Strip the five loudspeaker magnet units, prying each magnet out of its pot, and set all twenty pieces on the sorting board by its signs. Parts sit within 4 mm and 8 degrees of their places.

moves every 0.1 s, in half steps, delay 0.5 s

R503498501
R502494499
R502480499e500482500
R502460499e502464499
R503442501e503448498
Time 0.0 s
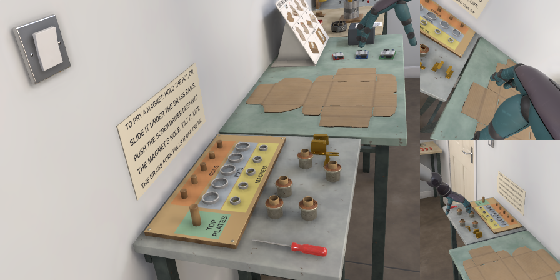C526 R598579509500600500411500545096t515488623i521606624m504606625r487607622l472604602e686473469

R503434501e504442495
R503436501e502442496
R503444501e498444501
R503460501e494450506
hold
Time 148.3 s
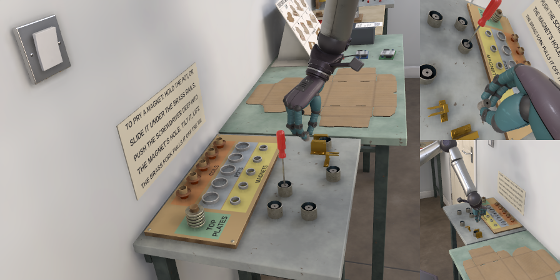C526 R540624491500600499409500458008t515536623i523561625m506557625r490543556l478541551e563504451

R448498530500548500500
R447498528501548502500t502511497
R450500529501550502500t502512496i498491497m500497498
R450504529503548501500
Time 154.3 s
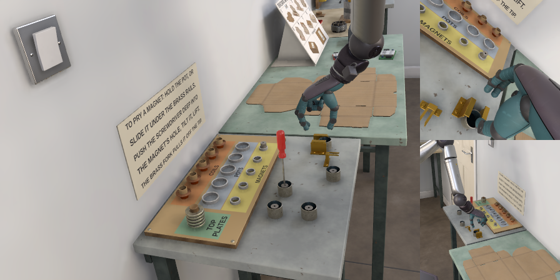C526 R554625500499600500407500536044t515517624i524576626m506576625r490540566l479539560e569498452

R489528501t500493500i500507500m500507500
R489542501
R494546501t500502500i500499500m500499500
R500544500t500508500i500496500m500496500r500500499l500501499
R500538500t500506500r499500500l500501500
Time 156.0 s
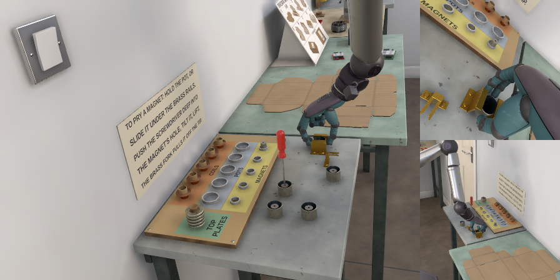C526 R553637501500600500407500536037t515522624i524574626m506574625r490540565l479539559e566508457

Rt500506498i499496498m500498499r500500499l500500499
Rt500511497i499494498m500497498r500500497l500500497
Rm500496498l501500497
R500498500t501510498r500500497
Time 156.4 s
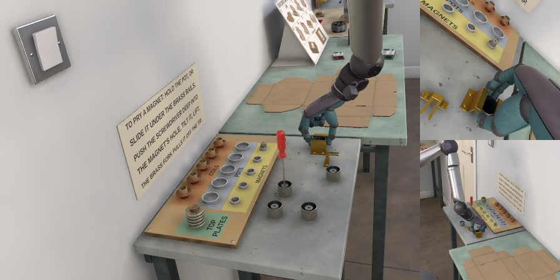C526 R553637501500600500407500536027t515525625i524567626m506569626r490540566l479539559e566508457

R489498504i499493499r500500497l501501498e491504492
R475498509l501501498e488506491
R461500513r500500497l500500498e488508491
R456500516i499494498r500500497l500500498
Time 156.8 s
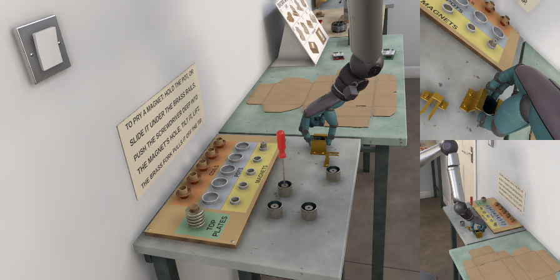C526 R553637501500600500407500536026t515527624i524567626m506569625r490540563l478539557e566508457

R454500517
R458496515r500501497l500501498
R469478511
R480454505
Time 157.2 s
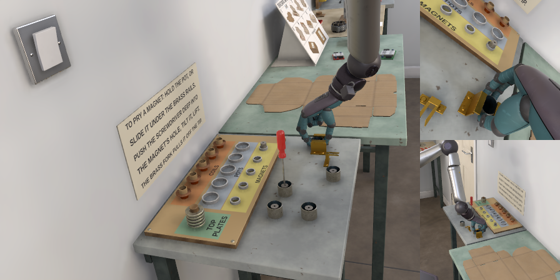C526 R550637503500600500407500536026t515526624i524566626m506568625r490540561l479540555e565509456

R472428504r500501499l500501499
R453418506
R416436511
R386462514r499501499l500500499
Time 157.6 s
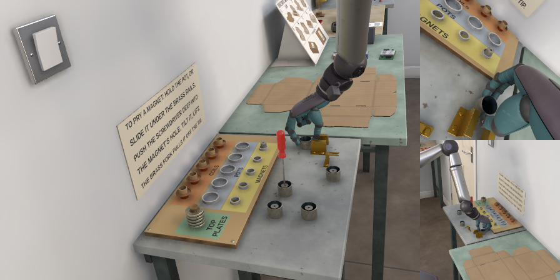C526 R543637505500600499407500536026t515526624i524566626m506568625r490541557l478541552e564509455

R366486515
R360494518
R360498518
R368502515
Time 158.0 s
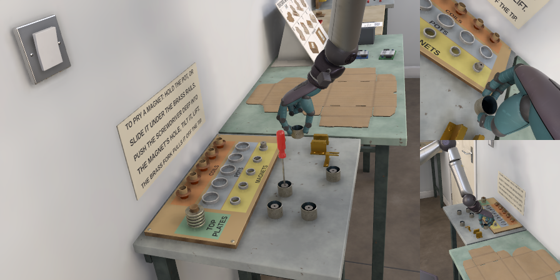C526 R536626506500600500407500536026t515526624i524566626m506568625r490542557l478542551e565501451

R402522510
R441538506
R476538502
hold
